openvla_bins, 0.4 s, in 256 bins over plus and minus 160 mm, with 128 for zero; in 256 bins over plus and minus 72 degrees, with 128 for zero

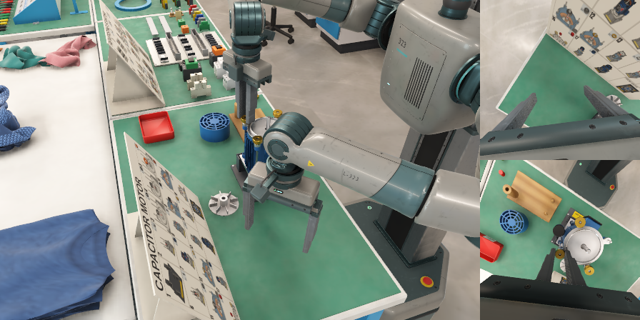R 16 -118 1044, 0 75 66, 66 50 -57, 24. L 80 157 841, -1 75 66, -89 -30 33, 122. Base. Camera 1621, 0 -75 -66

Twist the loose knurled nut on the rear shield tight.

128 128 127 128 194 185 38 128 128 128 128 128 128 242 128 128 128
